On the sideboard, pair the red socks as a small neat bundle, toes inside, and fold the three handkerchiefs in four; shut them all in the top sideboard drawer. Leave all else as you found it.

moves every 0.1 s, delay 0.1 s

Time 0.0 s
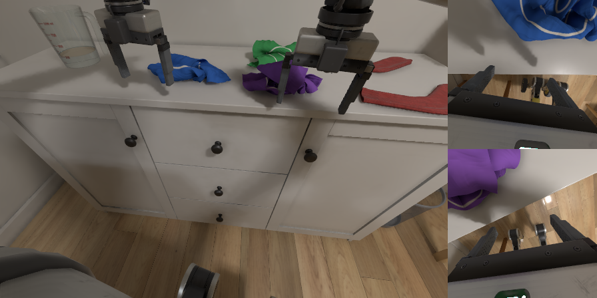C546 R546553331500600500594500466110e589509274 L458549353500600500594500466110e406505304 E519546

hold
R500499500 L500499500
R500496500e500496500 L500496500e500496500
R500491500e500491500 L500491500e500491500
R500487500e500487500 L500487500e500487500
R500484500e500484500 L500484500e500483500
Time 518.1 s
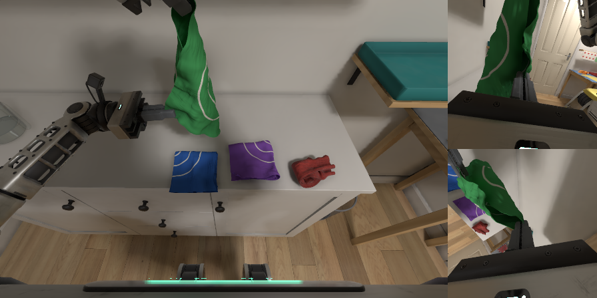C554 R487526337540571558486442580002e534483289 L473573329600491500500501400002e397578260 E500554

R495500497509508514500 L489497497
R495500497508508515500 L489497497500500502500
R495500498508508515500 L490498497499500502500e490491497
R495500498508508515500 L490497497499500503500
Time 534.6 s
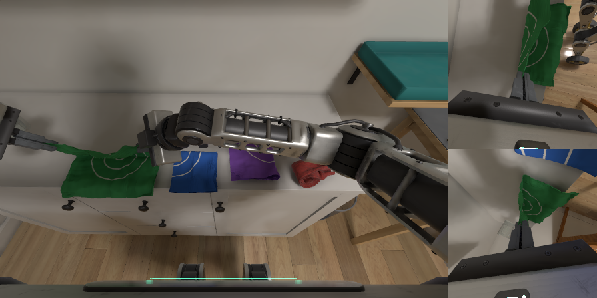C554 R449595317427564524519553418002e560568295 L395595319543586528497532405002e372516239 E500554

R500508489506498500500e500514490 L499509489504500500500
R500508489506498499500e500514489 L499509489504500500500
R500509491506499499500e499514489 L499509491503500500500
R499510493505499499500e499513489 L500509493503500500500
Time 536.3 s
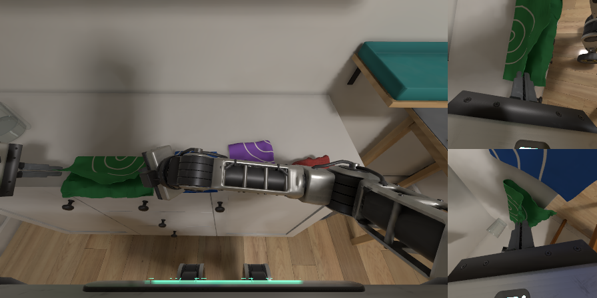C554 R449607307427560532526569432002e560582283 L394607309543581540497545411002e372513234 E500554

R499509493503500500500 L498509492503500500500e499507493
R500510493503500500500e500510488 L498509493503500500500e499506494
R500509493503499499500e499512485 L499509493502500500500
R500509493503499499500e499511485 L499509493502500500500
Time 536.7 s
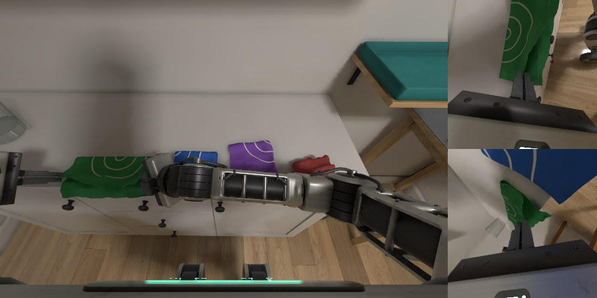C554 R448610305427559535526571435002e560585280 L393610306543580542497548412002e372515232 E500554

R499510494503500500500e499509488 L499511492503500500500
R499511495504500500500 L499512493504500500500e499510494
R500511494504500500500 L499512494504500500500e499511493
R500510494503500500500 L500511494503500500500e499512495
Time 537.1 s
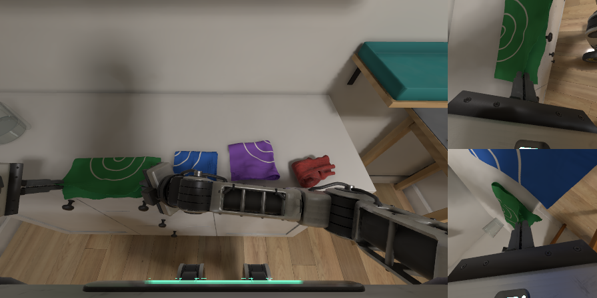C554 R448615302427557537527574439002e560589274 L393615303543578546497552415002e371518230 E500554

R500507496502500500500 L500508495
L500503499501500500500
hold
hold
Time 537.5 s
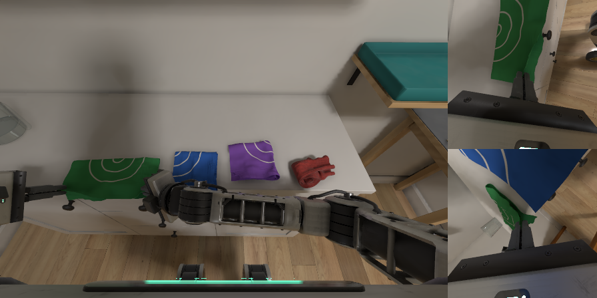C554 R448618300427556539527576441002e560591272 L393619301543576548497554416002e371521229 E500554

L500499500
hold
L500499500
L499499500
hold
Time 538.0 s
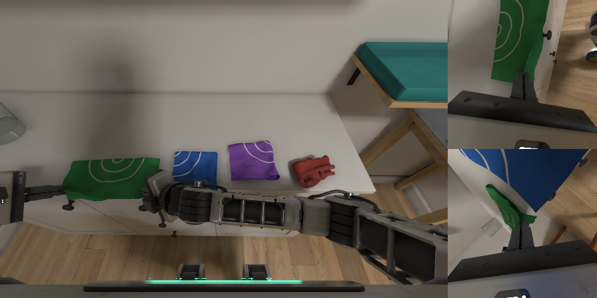C554 R448618300427556539527576441002e560591272 L393618301543576548497554416002e371521229 E500554

hold
L500500500
hold
R501499500500500500514 L500498499500500500514
R502496499 L499495499
R503495499 L499495498
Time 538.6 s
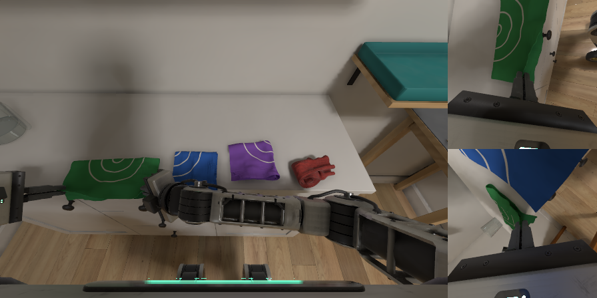C554 R448617300427556539527576441002e560591272 L393618301543576548497554416007e371521228 E500554

hold
hold
hold
hold
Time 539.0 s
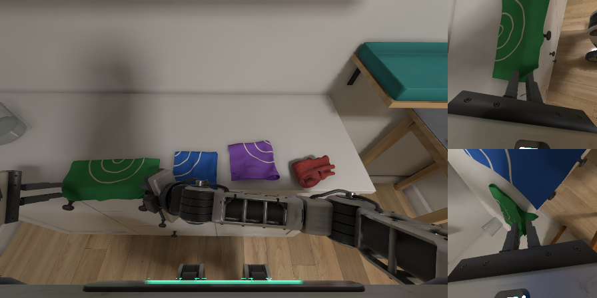C554 R449616300427556539527576441016e561591272 L392617300543576548497554416016e371520227 E500554

hold
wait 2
L500501501
hold
hold
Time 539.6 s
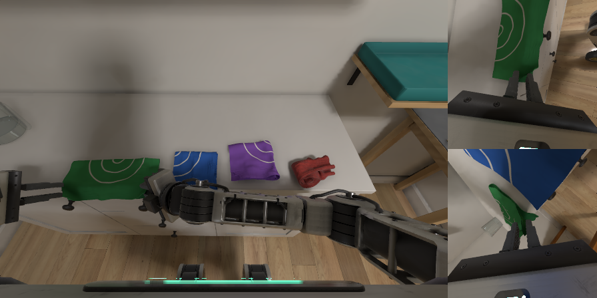C554 R449616300427556539527576441016e561591272 L392617300543576548497554416016e371520228 E500554

hold
R504497497500500500504 L498496496500500500504
R507494494500500500507 L496492493500500500507e502495489
R509493493 L495490492e502496489
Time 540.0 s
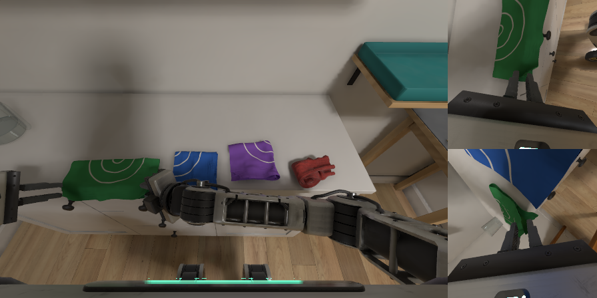C554 R450615299427556539527576441023e561591272 L392616299543576548497554416023e372519227 E500554

R509493493500500500504 L495490492500500499504e502496490
R509493494 L494491492e502495489
R508494493500500500503 L495491492500500500503e503494488
R508494493 L495490492e503495489
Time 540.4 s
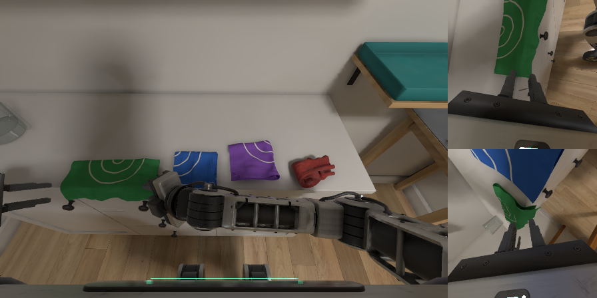C554 R453612296427556539527576441030e565591271 L389612296544576548497555416030e372517222 E500554

R508494493 L495491492e503495490
R505495496 Le502497493
L499499499
hold
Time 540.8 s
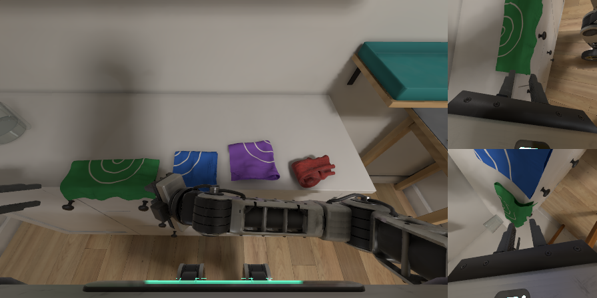C554 R456610294427556539527576441030e567591270 L388609294544576548497555416030e373515218 E500554

hold
hold
hold
R502502498506497499504 L500500500
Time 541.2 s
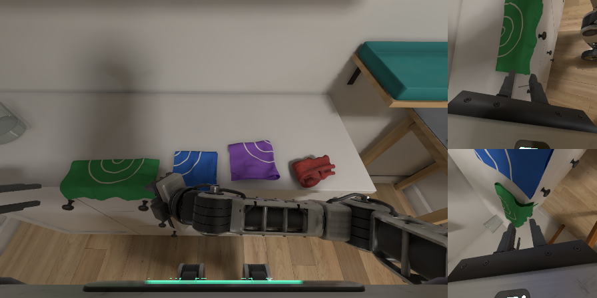C554 R456610294427556539527576441030e567591270 L388609294544576548497554416030e374515218 E500554

R505504496512495499507
R507505495514494499500
R506505495514494498504e511499497
R506505496515494498500e510498498
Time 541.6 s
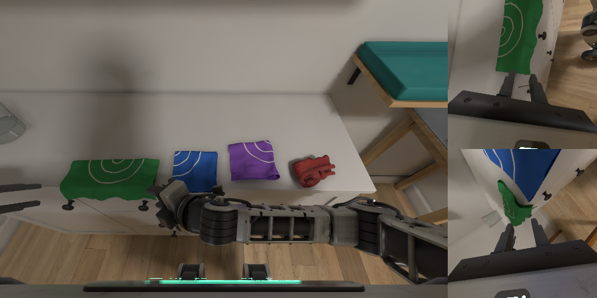C554 R458611293425551542532584456041e571591269 L388608294544576548497554416030e373515218 E500554

R506505496515494498503
R506505495514494498500
R506505496514494498500
R503507499514494499500
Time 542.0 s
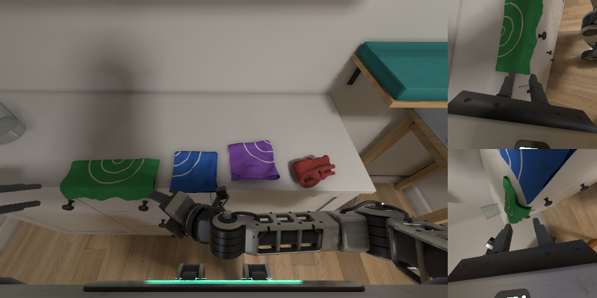C554 R461614291423544546538590479044e575591267 L388609294544576548497554416030e373515218 E500554

R499508502513495499504
R498509503513495498500e500500499
R497508502513495498500
R498509503513495499500
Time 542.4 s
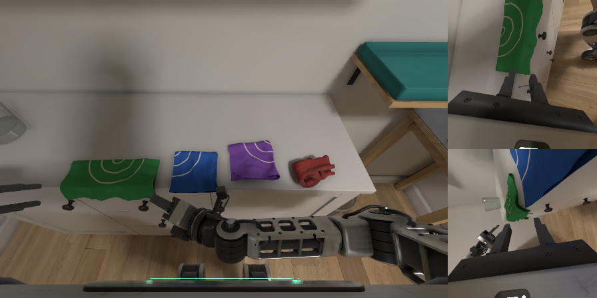C554 R461617291420536548541591500048e577592265 L388609294544576548497554416030e374515218 E500554

R498509502512495499500
R499505502507497499500
R499501501502499499503
hold
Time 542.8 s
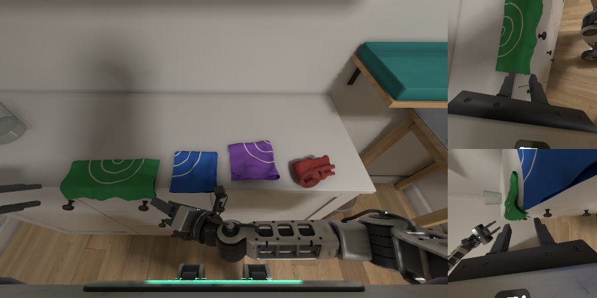C554 R460620292418531548542589515048e576592263 L388609294544576548497554416030e373515218 E500554

hold
hold
hold
R498503500504502500500
R495505500508505501496e490510483
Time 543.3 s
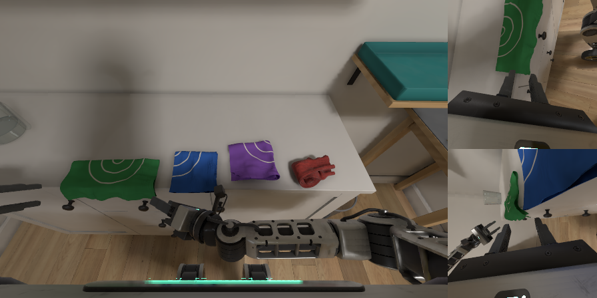C554 R460620292418531548543589515051e576592263 L388609294544576548497554416030e373515218 E500554

R493506499509506501500e487512480
R493505500509506500500
R494506500510506500500
R494505500509505500500
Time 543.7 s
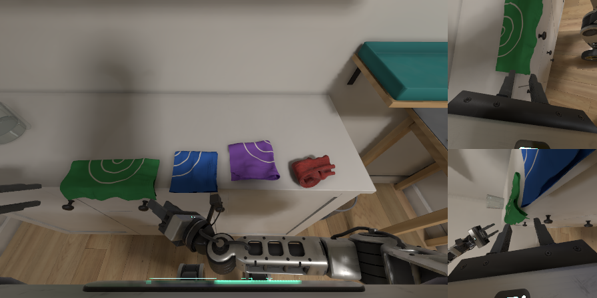C554 R457622292422524559544587524047e571597256 L388609294544576548497554416030e373515218 E500554

R492504503505503500500
R490503508
R488503510
R488503510
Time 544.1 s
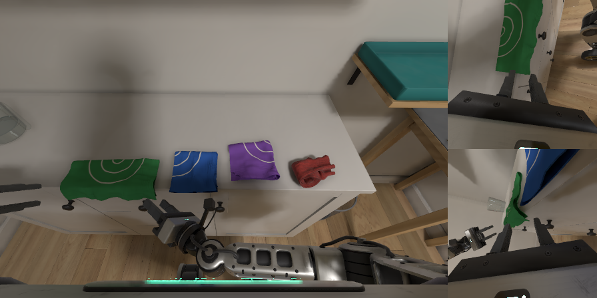C554 R453624294425519563545585528047e566599252 L388609294544576548497554416030e373515218 E500554

R489503509
R489503509
R493502506
hold
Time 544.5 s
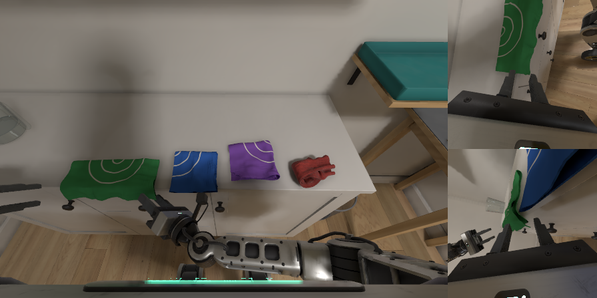C554 R448625298425519563545585528047e560599254 L388609294544576548497554416030e373515218 E500554

hold
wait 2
R500500500501500500492
R500499500501500500484
hold
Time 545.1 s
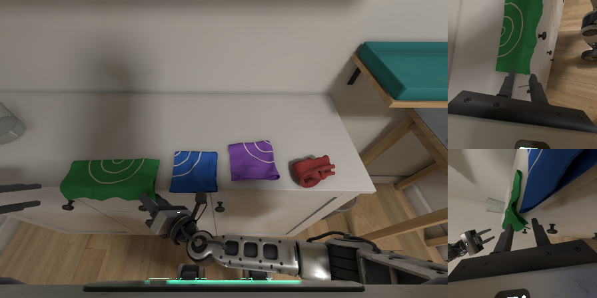C554 R448625298425519563545585528031e559599254 L388609294544576548497554416030e373515218 E500554

R500499500499500500493
R500499500
R500498500500500500492
hold
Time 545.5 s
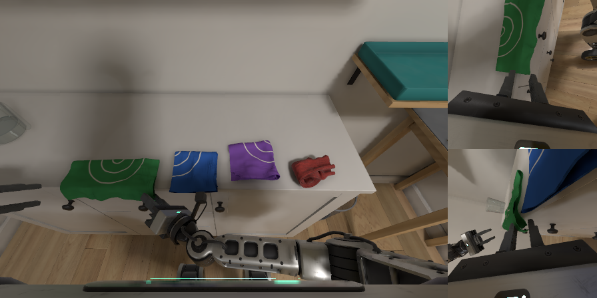C554 R448625298425520563545585528016e559599254 L388609294544576548497554416030e373515218 E500554

R499499500500500500493
R499499500
R499498500500500500495
R500498500
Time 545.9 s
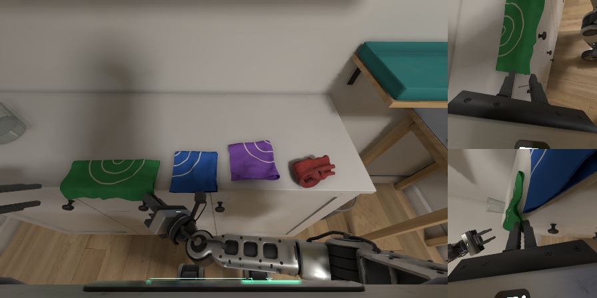C554 R448624298425519563545585528003e559599254 L388609294544576548497554416030e374515218 E500554

R500498500
hold
hold
hold
R499495501500505494500 L499497501499500499500
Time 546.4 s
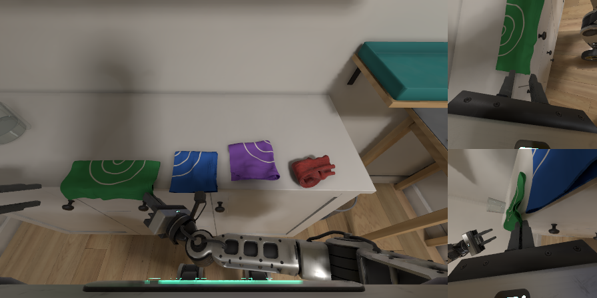C554 R448624298425519563545585528003e559599254 L388609294544576548497554416030e373515218 E500554

R498491500499509489500e488499502 L499494501498500499500
R498493498498506492500e490497509
R500498499499502497500e497495515 L500498500
R500499501500501499500e498494517 L500499500500500500503
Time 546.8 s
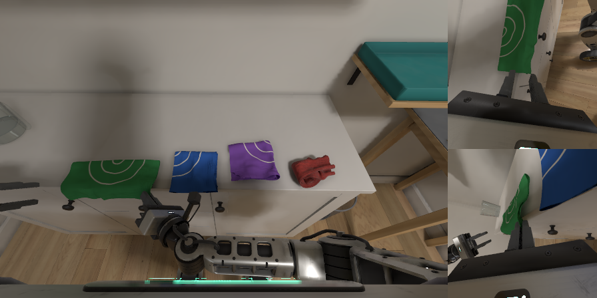C554 R447621298432527568555580522003e556598256 L387607294544577547497553415030e374514218 E500554

R499496501499504495500e492498506 L499497500500500499500e500502497
R498491500499508490500 L498495501499500499505e500504497
R497489499498510487500 L498493501498500499500e500503498
R497488500498510486500e472498500 L498492501498500498500e500500498
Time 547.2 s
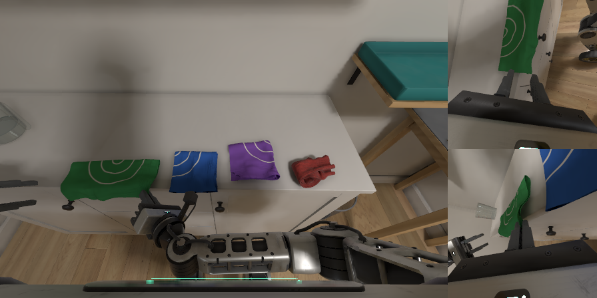C554 R447619298439533572562576518003e553597259 L387606294545576546498553415035e374515217 E500554

R496486504498505486500e477495508 L498491504498500498500e500501499
R493483510498499488500e484491515 L498489506497500498503e500502501
R492482514497495489500e487489519 L499488508497501498500
R492482514497494490500 L499489508497501498500
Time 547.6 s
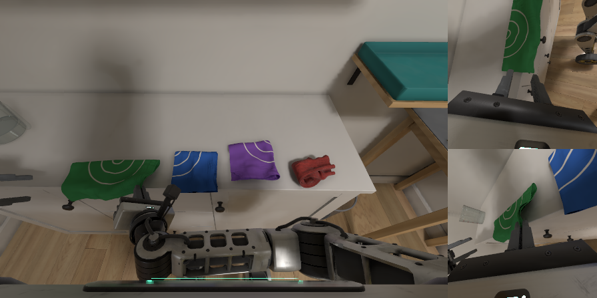C554 R445613300452546575577563511003e543595262 L386602296547577543499549413038e374515217 E500554

R491481513498493490500 L499489508497500498500
R491482513499493489500 L499489507497500498503
R493483511501491490500 L499489507497500498500
R496485509503488492500 L500489507497500498500
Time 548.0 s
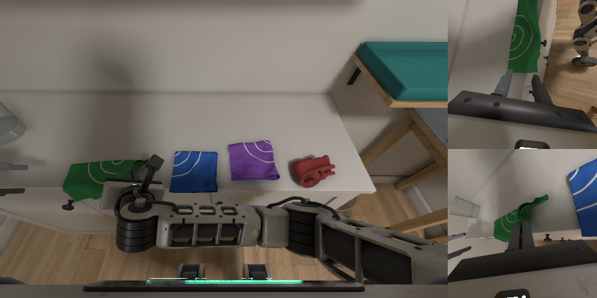C554 R441605306453556568585550517003e538589270 L386597299550577539500545411041e373515218 E500554

R499486507505486493500 L500490506498500498500
R499487507506486494500e509486522 L500490506498500498503
R498487507505486494500e508485522 L500490506498500498500
R498487507505485493500 L501490506498500498500
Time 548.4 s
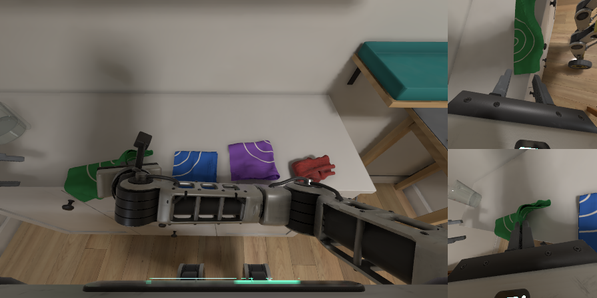C554 R440599309447557562584539536003e540584278 L386592302552577537501542409044e373516220 E500554

R498486506505485493500 L501490506498500499500
R498486507506486493500 L500490506497500499500
R498487507506486493500 L500490506497500498500
R498487507505485493500 L500490506498501498504
